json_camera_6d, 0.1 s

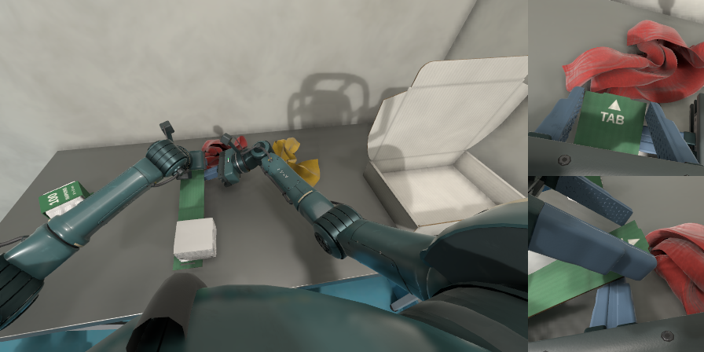R -193 4 665, -92 32 22, -9 -72 69, 0. L -218 -36 647, -9 0 100, 99 -10 9, 68. Base. Camera 1314, 0 -69 -72
{"right": {"position": [-0.193, 0.004, 0.665], "rotation": [-0.379, -0.615, -0.691, -0.091, -0.719, 0.689], "gripper": 0.000}, "left": {"position": [-0.218, -0.036, 0.647], "rotation": [-0.096, -0.995, -0.010, 0.991, -0.097, 0.093], "gripper": 0.068}, "base": [0.000, 0.000, 0.000]}

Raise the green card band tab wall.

{"right": {"position": [-0.193, 0.004, 0.665], "rotation": [-0.379, -0.615, -0.691, -0.090, -0.719, 0.690], "gripper": 0.000}, "left": {"position": [-0.218, -0.036, 0.647], "rotation": [-0.097, -0.995, -0.010, 0.991, -0.097, 0.094], "gripper": 0.079}, "base": [0.000, 0.000, 0.000]}
